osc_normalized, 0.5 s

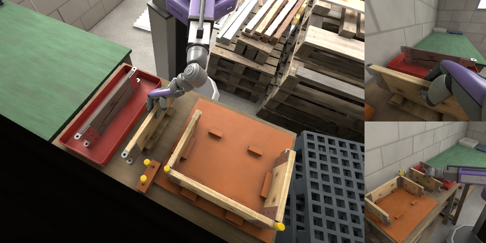R 377 -565 110, 23 -53 -82, -92 -40 0, 12, tips 15 34 122, 21 61 122, 4 61 123, -12 61 119, -28 60 108. Base. Camera 716 -732 745, -33 33 -88, 65 76 3

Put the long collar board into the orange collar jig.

[0.039, 0.030, 0.683, -0.006, -0.001, 0.057, 1.00, 0.000, 0.000, 0.000, 0.003, -0.008, 0.001, 0.000, 0.000, 0.000, 0.000, 0.000, 0.000, 0.005, 0.024, 0.003, 0.000, 0.000, 0.000]
